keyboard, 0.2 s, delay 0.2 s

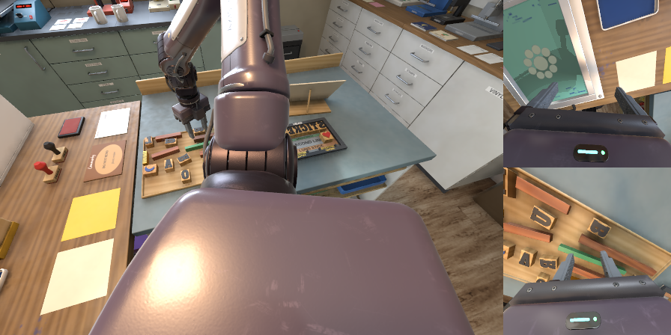R -192 494 533, 0 100 0, 67 0 75, 50. L -457 386 -106, 0 100 0, 9 0 100, 110. Base. Head -85 53. Camera 1423, 0 80 60, 100 0 0

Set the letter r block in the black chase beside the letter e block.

R> a15 f4 s39 e5
